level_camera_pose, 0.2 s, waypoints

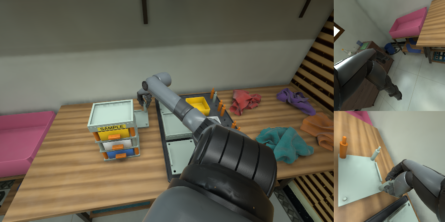R -123 584 702, -3 100 4, -80 -5 59, 12, tips 17 33 123, 25 62 124, 6 61 124, -14 43 56. L -461 410 -133, 0 100 0, 87 0 -49, 96, tips 17 13 122, 29 -106 123, 6 -107 125, -18 -107 121. Base. Head -61 42. Camera 654, 0 67 74, 100 0 0
R469646426497600504420495559012t500500500i500500500m500500500r500500500 L385603217500600500587500451096t500500500i500500500m500500500r500500500 B500500500 E500500

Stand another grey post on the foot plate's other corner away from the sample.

R469640426497600503420495560036t500486500i501514500m500513500r500499505
